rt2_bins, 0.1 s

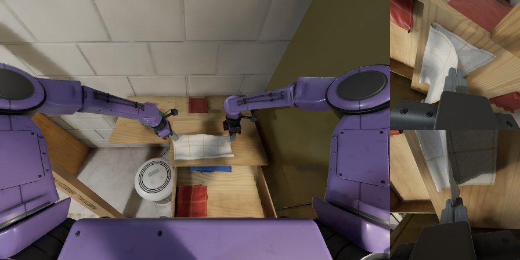R 489 -197 947, -17 -16 -97, 98 5 -18, 6. L 489 101 949, 1 -44 -90, 94 30 -14, 2. Base. Head 0 54. Camera 123 0 1530, 58 0 -81, 0 -100 0

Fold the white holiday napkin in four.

0 132 128 123 130 131 129 254 133 129 123 133 134 135 255 128 128 128 128 128
